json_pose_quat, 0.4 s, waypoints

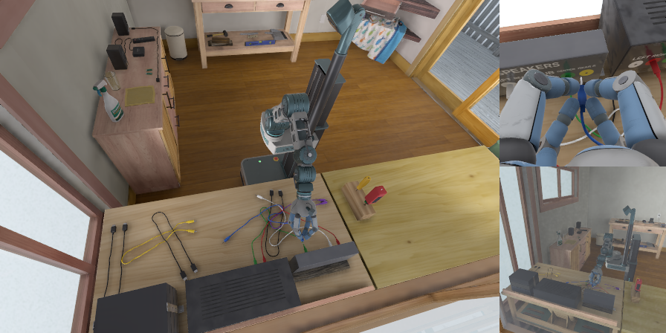R 204 729 150, 13 71 -69, 61 -60 -51, 19, tips 0 -19 156, 16 0 155, 0 19 155, -20 0 155. Base. Camera 551 966 1083, -18 -54 -82, -97 23 7
{"arm": {"position": [0.204, 0.729, 0.150], "rotation": [0.350, -0.877, -0.275, -0.183], "gripper": 0.019, "thumb": [0.000, -0.019, 0.156], "index": [0.016, 0.000, 0.155], "middle": [0.000, 0.019, 0.155], "ring": [-0.020, 0.000, 0.155]}, "base": [0.000, 0.000, 0.000]}

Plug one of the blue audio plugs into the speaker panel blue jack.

{"arm": {"position": [0.121, 0.742, 0.101], "rotation": [0.349, -0.860, -0.340, -0.152], "gripper": 0.017, "middle": [0.000, 0.016, 0.154], "ring": [-0.017, 0.000, 0.154]}}
